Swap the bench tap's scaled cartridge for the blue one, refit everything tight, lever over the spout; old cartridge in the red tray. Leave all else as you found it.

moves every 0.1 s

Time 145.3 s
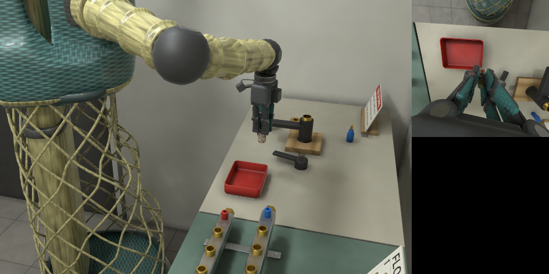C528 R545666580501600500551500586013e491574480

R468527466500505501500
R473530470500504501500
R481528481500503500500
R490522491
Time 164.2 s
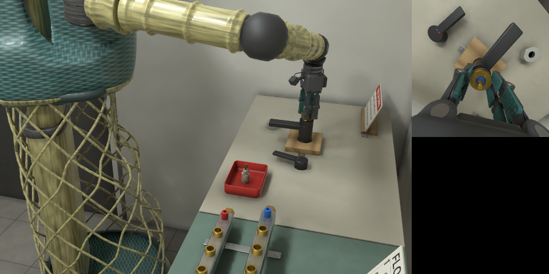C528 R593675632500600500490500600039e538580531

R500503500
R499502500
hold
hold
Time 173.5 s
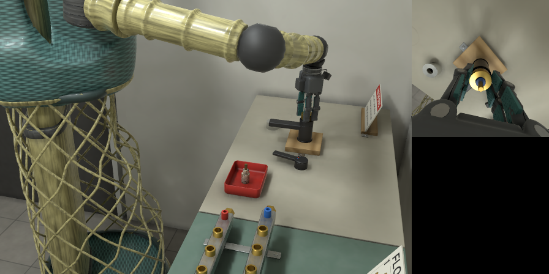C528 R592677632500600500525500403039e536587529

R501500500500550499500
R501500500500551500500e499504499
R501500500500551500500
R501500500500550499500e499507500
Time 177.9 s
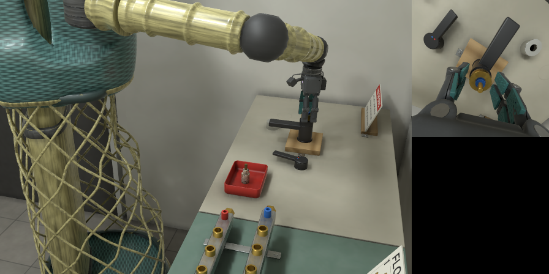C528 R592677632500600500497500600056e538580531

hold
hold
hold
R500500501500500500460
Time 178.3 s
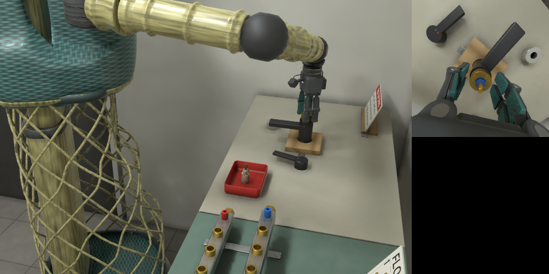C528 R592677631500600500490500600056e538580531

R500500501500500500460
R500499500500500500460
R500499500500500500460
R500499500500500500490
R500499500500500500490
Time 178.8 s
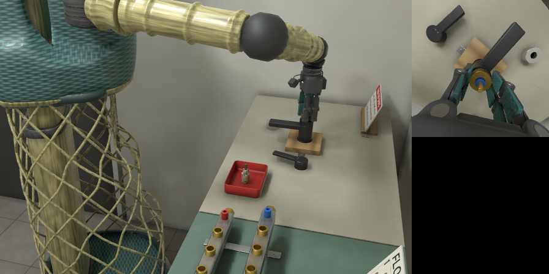C528 R592677632500600500490500600040e538580531

R500499500500504500490e499505499
R500499500500514500500e498504497
R500499500500526500500
R500499500500538500500
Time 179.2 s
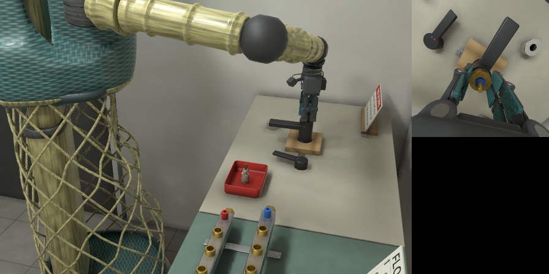C528 R592677632500600500511500599040e538581531

R500499500500547500500
R500499500500550499500e498504497
R500499500500550499500
R500499500500550500500
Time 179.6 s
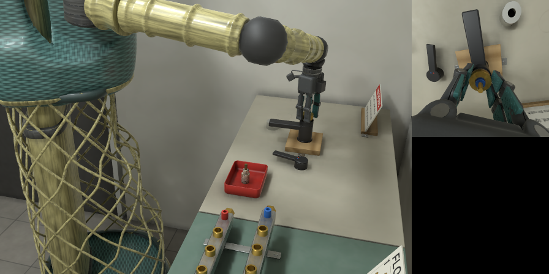C528 R592677632500600500574500567040e537583530

R500499501500550500500e499505499
R500499501500550499500
R500499501500551499500
R500499501500551499500
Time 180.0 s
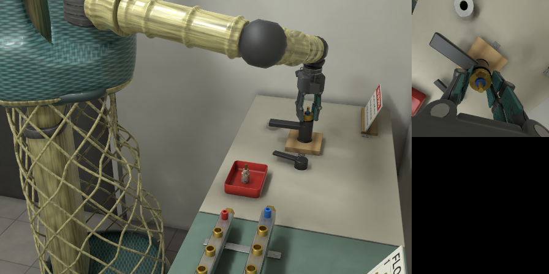C528 R592677632500600500600500508040e537584530

R500499501500550499500e498504497
R500499501500550499500
R500499501500550499500
R500499501500550499500
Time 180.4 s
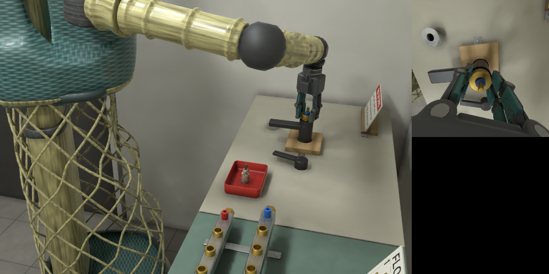C528 R592677631499600500578500437039e537585530

R500499501500550499500e499505499
R500499501500550499500
R500499501500550499500
R500499501500550499500e499504499
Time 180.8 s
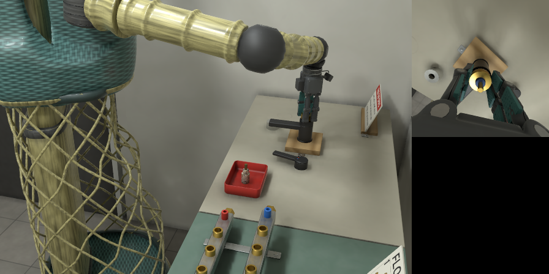C528 R592677632499600500504500400039e536587529

R500499501499550499500
R500499500499550499500e498506498
R501499500499551499500
R501499500499551500500
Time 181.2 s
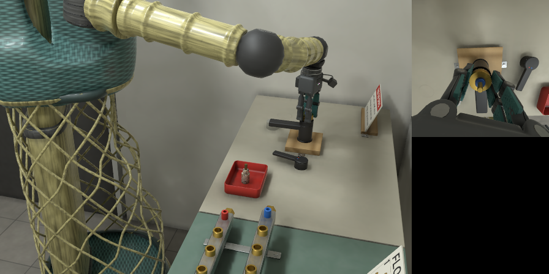C528 R592677632500600500434500425039e536590529

R501499500500550500500
R501499500500550500500e500505501
R500499500500547500500
R500499500500529500500
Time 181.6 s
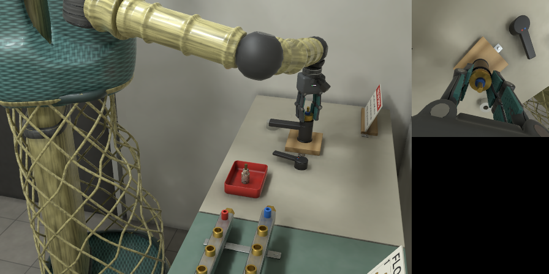C528 R592677632500600500401500488039e535591529

R500499500499510500500
R500499500499502500500
hold
hold
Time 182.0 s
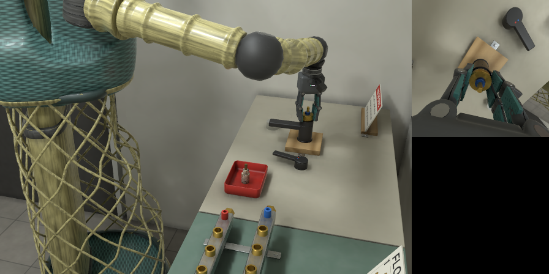C528 R592677632500600500400500498039e535591529

R500499500500500500516
hold
hold
hold
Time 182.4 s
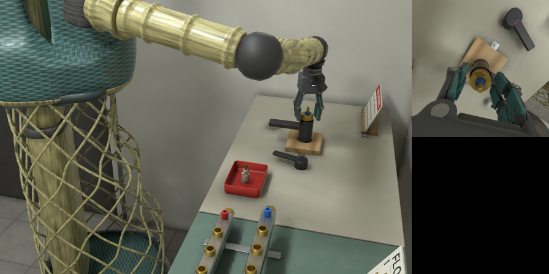C528 R592677632500600500400500498056e535591529

R500500501500498500500
R500500500500488500500
R499500500499476500500e500500500
R499500501499464500500
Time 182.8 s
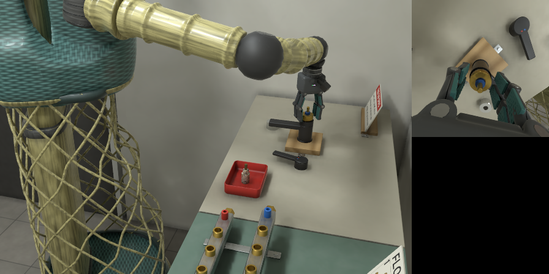C528 R592677632500600500404500473056e536591529

R500500501500455500500
R500499500500451500500e501496501
R499500500500450500500
R500500501500449500500
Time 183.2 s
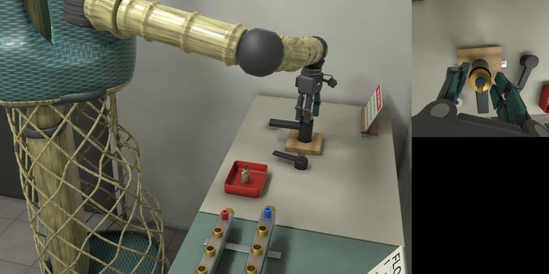C528 R592677632500600500447500415056e536589529

R500500501500449500500e501497501
R500499500500450500500
R499500500500450500500
R500499500500450500500e501496501
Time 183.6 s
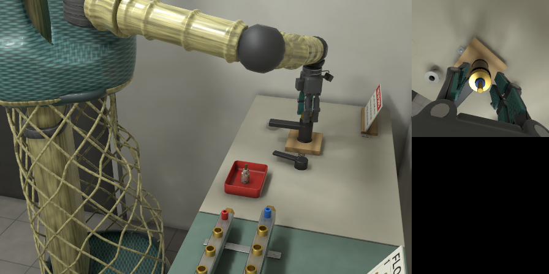C528 R592677632500600500520500402056e536587529

R499500501500450500500
R500500501500450500500
R500499501499450500500e501497501
R500499500499450500500
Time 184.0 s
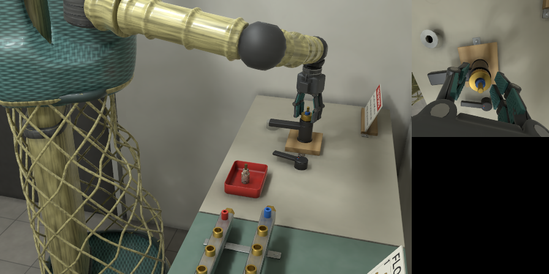C528 R592677632500600500582500442056e537585530

R499500500500450500500
R500499500500450500500e500498500
R500500500500450500500
R500500500500450500500
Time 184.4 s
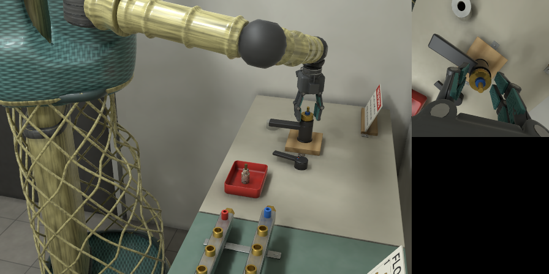C528 R592677631500600500599500514056e537584530

R500500501499450500500
R500499501499450500500e502498503
R500499501500450501500
R499500500500450501500
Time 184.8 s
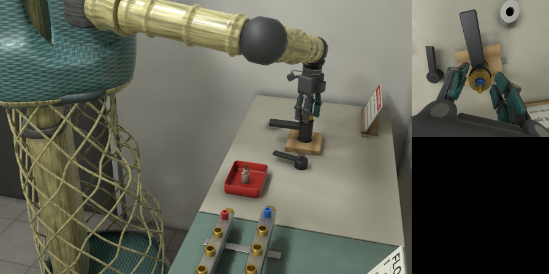C528 R592677632500600500570500572056e538582531

R500499500500450500500e500498500
R499500500500450500500
R499500500500451500500
R500500500500467500500
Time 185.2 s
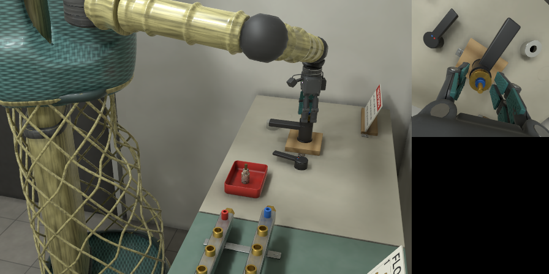C528 R592677632500600500496500600056e538581531

R500500500500487500500
hold
R500499501
R500499501500500500460
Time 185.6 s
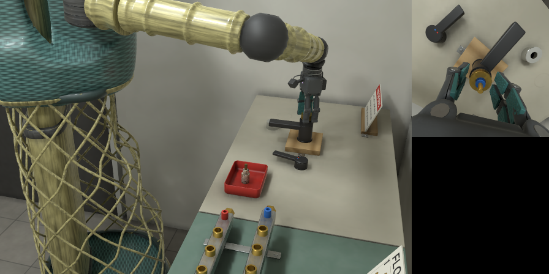C528 R592677632500600500490500600056e538581531

R500499501500500500460
R500500500500500500460
R500500500500500500490
R500500500500501500490
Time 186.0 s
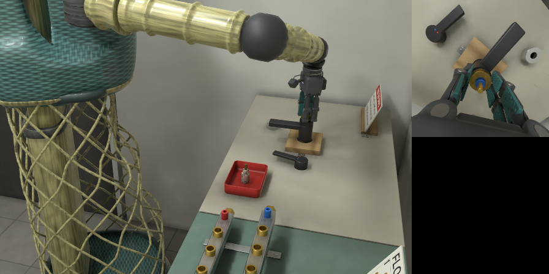C528 R592677632500600500490500600039e538581531

R500500500500510500490
R500500500500521500500e499505499
R500500500500534500500
R500500500500544500500
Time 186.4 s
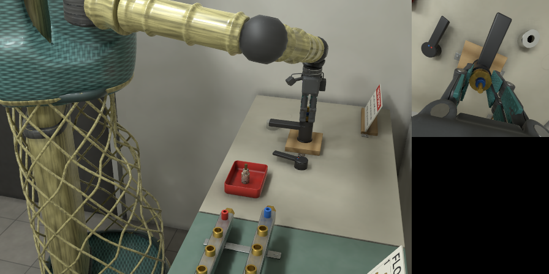C528 R592677632500600500529500596039e538582531

R500500501500549500500e500503500
R500500501500550500500
R500500501500550500500
R500500500500550500500e499504499
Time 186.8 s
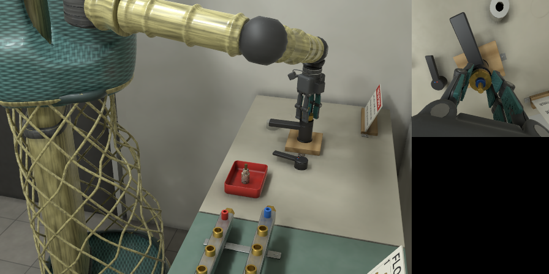C528 R592677632500600500586500551039e537582530

R500500500500550500500
R500500501500550500500
R500500501500550500500e499505499
R500500501500551500500
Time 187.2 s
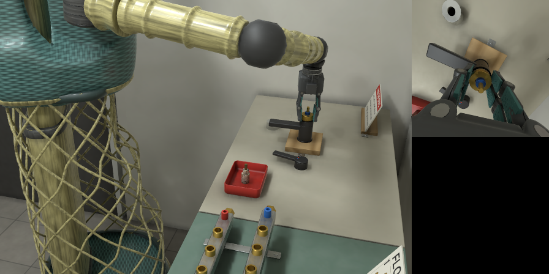C528 R592677632500600500598500478039e537584530

R500500501500551500500
R500500501500550500500e499505499
R500500501500550500500
R500500500500550500500
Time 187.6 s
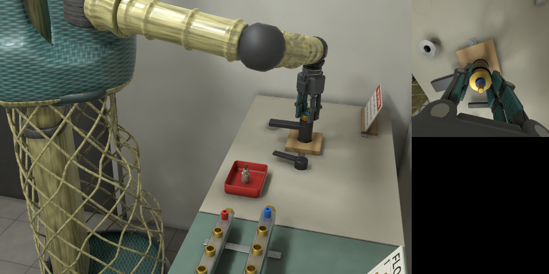C528 R592678632500600500555500417039e537586530

R500500500500550500500e499504499
R500500500500550500500
R500500500500550500500
R500500500500550500500e499507500
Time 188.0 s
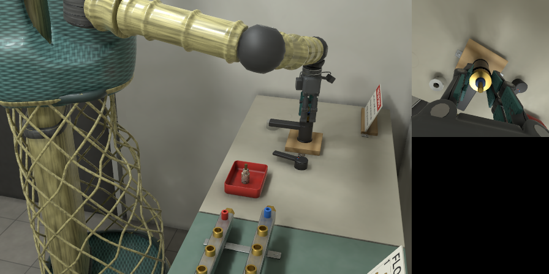C528 R592678632500600500493500400039e536587529

R500500500500550500500
R500500500500551500500
R500500500500551500500
R500500500500550500500e498506498
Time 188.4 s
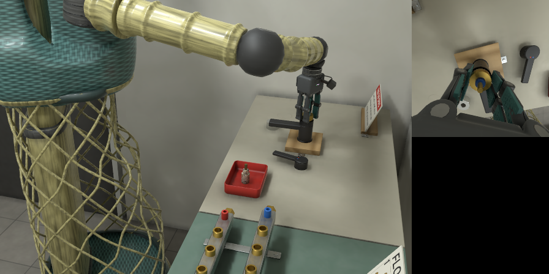C528 R592678632500600500420500440039e536589529

R500500500500550500500
R500500500500546500500
R500500500500539500500e499506500
R500500500500531500500
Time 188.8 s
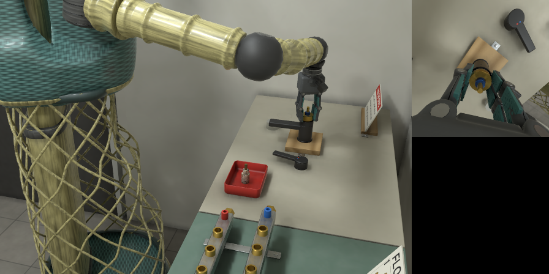C528 R592678632500600500400500494039e535592529

R500500500500525500500
R500500500500516500500
hold
hold
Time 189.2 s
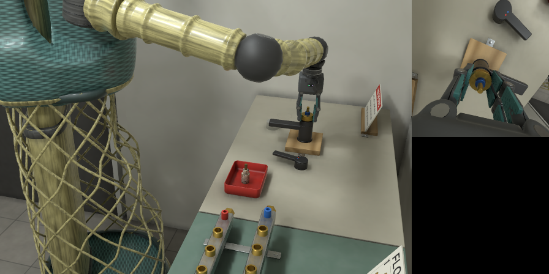C528 R592678632500600500402500518039e535592529

R500500500500500500516
hold
hold
hold
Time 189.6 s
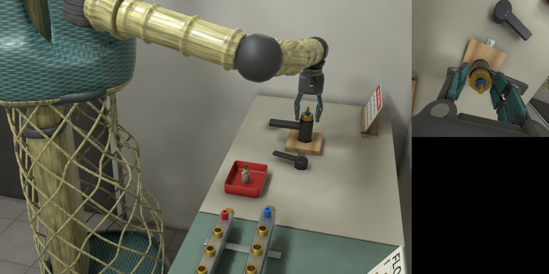C528 R592678631500600500402500519056e535592529

R499499501500499500500
R499499501500491500500
R500500500499480500500
R500500500499469500500
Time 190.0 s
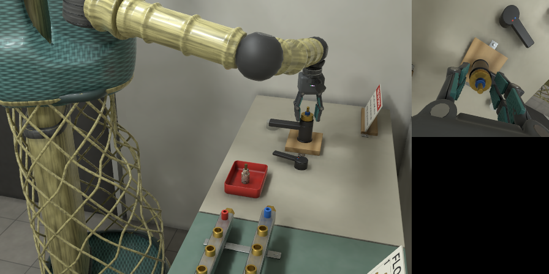C528 R592678631500600499400500498055e535592529

R500499501500460500500e500497499
R500499501501456500500
R499500500500455500500
R500500500500455500500e501497501
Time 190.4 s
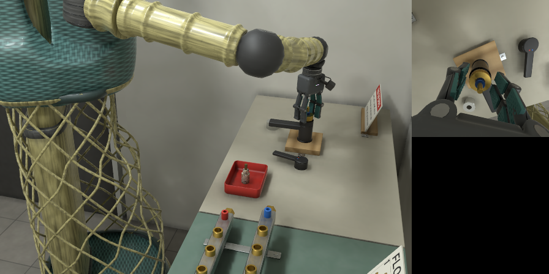C528 R592678631500600500422500437055e536590529

R500500501500455500500
R500499501500455500500
R500499501500456500500e501497501
R499500500500469500500
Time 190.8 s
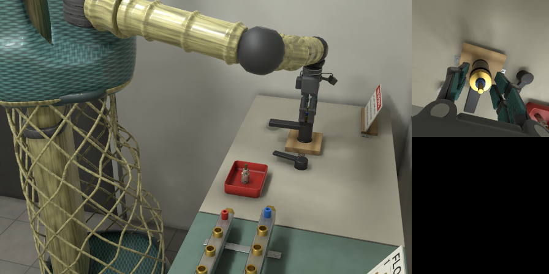C528 R593677632500600500470500405055e536588529

R499500500500486500500
hold
hold
R500500500500501500460
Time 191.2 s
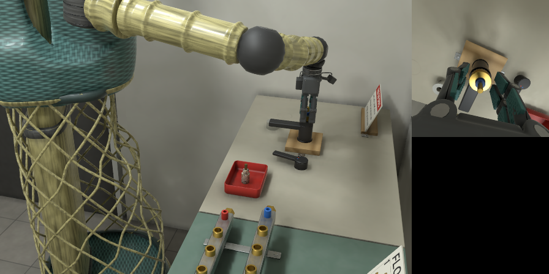C528 R592678632500600500482500402055e536588529

R500500500500501500460
R500500500500500500460
R499500501500500500460
R500500501500500500490
